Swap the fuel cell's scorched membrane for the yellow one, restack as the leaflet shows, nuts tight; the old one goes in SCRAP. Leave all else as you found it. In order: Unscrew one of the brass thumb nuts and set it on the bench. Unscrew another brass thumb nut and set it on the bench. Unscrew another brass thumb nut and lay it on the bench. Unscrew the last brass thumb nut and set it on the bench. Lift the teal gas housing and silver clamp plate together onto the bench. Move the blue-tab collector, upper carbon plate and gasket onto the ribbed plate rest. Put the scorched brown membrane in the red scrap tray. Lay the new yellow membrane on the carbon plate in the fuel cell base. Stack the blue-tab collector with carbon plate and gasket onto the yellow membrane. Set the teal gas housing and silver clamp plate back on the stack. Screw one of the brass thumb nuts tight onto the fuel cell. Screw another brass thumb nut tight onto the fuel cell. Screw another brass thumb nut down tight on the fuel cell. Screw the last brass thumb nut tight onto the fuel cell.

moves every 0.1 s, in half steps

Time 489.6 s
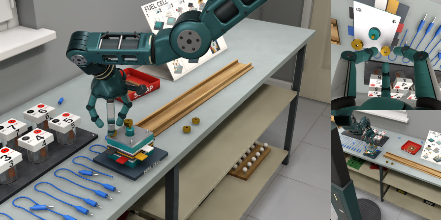C528 R462655520498600499430497429040t500472652i525514652m476514652e515586496

R506500499502392497500
R503500499501390498500
R503500499500390500500
R503500499500392500500
R502502501500390500500
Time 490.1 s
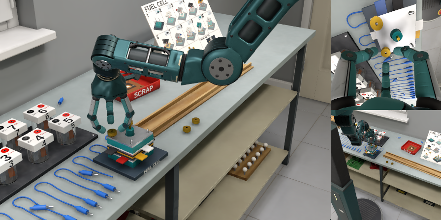C528 R462655519500600499516498401040t500472652i525514652m476514652e532599492

R502502501500390500500
R502500501502402501500
R499498502501420503500
R499500502499444502500
R500500500500474500500
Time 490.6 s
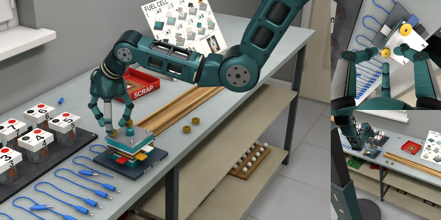C528 R462655520500600500588499453040t500472652i525514652m476514652e541604494

hold
hold
hold
R502518501t500505500i495497500m504498500
R502532501t500510500i490494500m509495500
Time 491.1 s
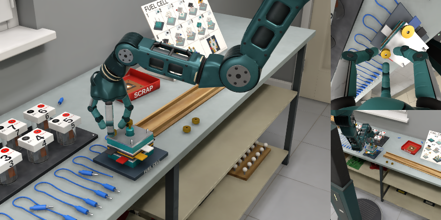C528 R462657519501600500590499456038t500473652i524514653m476514652e541604494

R500522500500502500500t500511500i490494500m510494500
R500506500500506500500t500504499i494497498m505497498
R500500500500526500500t500499500i498499500m501500500
R500500500500552500500t500505497i492495496m508496496
R500500500500578500500t500513495i485491492m516491492
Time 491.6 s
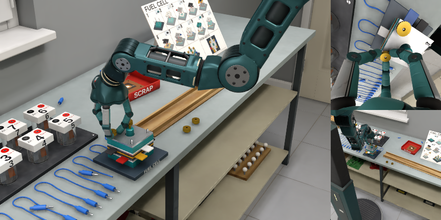C528 R463660520501600499574499432021t500481652i515509652m483510652e540603493

R500500500500598500500i484491491
R499502497500606500500t500512495i484491490m520489489
R500502496500606500500t500511495i481489488m522487487
R499500497500608500500t500513493i478488486m523487486
R498500499500608500500t500515493i478488486m522488487
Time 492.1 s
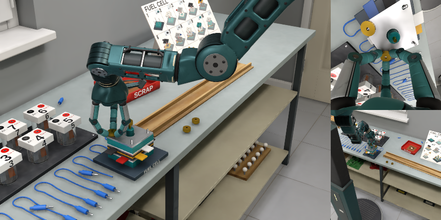C528 R462660519499600499485499401019t500482652i515509652m484509652e527596492

R500500500500608500500i478488486m521488487
R500500500501608503500i479489486
R500500500500608504500
R500500500498608503500
R499500502496608502500t500516492i480489488
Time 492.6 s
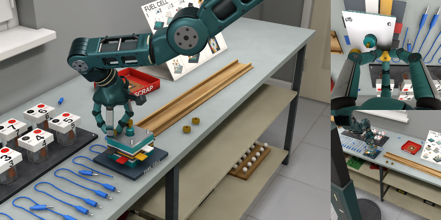C528 R462660519496600501409497459019t500482652i514508651m484509652e511583497

R501498503495604504500
R501498503495590504500
R502498501494570501500
R502498501496540500500
hold
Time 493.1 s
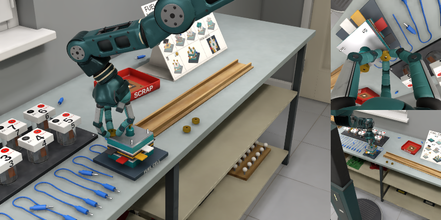C528 R462660519495600502402495518019t500482652i515509652m485509652e505573505

hold
hold
R502500501499504502500t500526484i468482475m532483476
R502502501499506502500t500538472i457476456m543476457
R502502501499516502500t500538471i456475454m543476455
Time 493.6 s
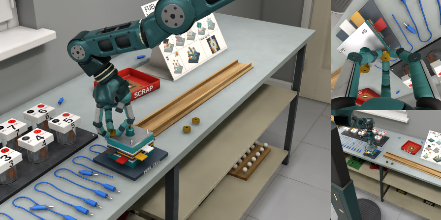C528 R462660519495600501402495522018t500483651i514508651m485509651e506573505

R502500501499526502500t500538470i455475452m544475453
R501500503498532499500t500539469i455475451m546474449
R501500503498532499500t500540468i454474448m547474447
R501500503499520502500i453474446m547474446
R501500503499508502500i453474446
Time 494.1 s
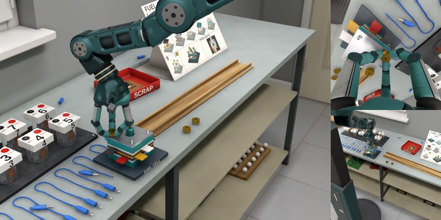C528 R462660519495600502409495542017t500484650i514508651m485509651e506573507

hold
hold
R499500502500516500500
R499500502498530499500
R501500503497522501500
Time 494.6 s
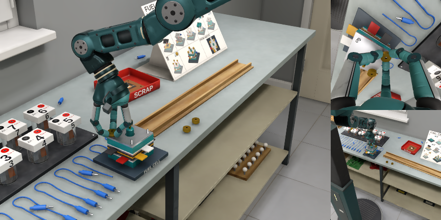C528 R462660519496600502415495553017t500484650i514508651m485509651e506572508

hold
hold
hold
R499500502500518500500
R499500502500530500500
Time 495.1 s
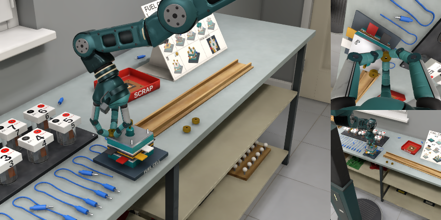C528 R462660519496600502418495557017t500484650i514508651m485509651e507574508

R501500503499522502500i453474446m547474446
Ri453474446m547474446
R501500503500504500500i453474445m547474446
Ri453474446m547474446
Ri453474446m547475446
R501500503500504500500i453474446m547475446
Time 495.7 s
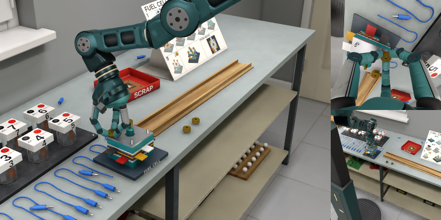C528 R462660519496600502423495564017t500484650i514508651m485509651e509576508

R501500503498518499500i453474446m547475446
R501500503497528501500i453474446m547475446
R501500503499522502500i453474446m547475446
Ri453475445m547475446
Ri453475446m547475446
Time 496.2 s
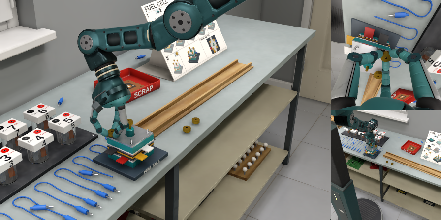C528 R462660519496600502432496573017t500484650i514508651m485509651e511578509

Ri453475446m547475446
R499500502500506500500i453475446m547475446
R499500502500520500500i453475446m547475446
R499500502498530499500i453475446m547475446
R501500503498524499500i453475446m548475446
Ri452475446m548475445
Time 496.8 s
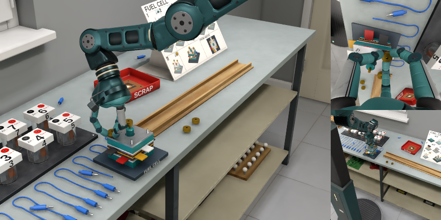C528 R463660519497600501441497580017t500486650i516509651m485509651e512579509

R495498504501506503500t500535472i450474445m548475446
Ri450474444m548476445
Ri450474444m548476445
Rt500528481i457478462m541479463
Rt500510495i482491491m517492491
Rt500499500i500500501m500500501
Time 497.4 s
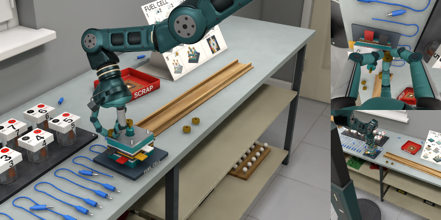C528 R463660519496600502443496582017t500487650i517510652m485509651e513581509

Ri501500500m499500500
R495498504500500500500t500499499m499501499
R493488503500494500500t500500499i501500499m498501499
R492478502500486500500t500496499i504502499m495503500
R492476502500470500500t500491500i506504499m493504501
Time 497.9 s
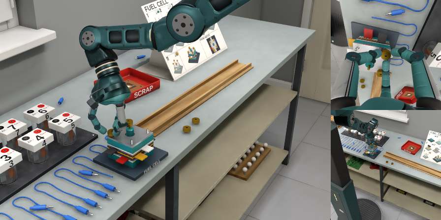C528 R462658520497600502439497579025t500481650i520511652m482510651e512579509

R493484500502450501500t500490501i505503500m494504501
R497494498503430499500t500493502
R498498499503414499500m497501501
R500498500503408499500
R501498498503408499500
